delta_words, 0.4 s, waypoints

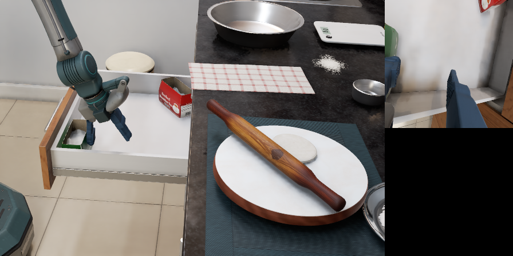R -140 761 1169, 44 88 20, 90 -42 -13, 90. Camera 845, 3 53 85, 100 -6 0

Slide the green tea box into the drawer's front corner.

R right 6 up 25 tipaway 0 open 1
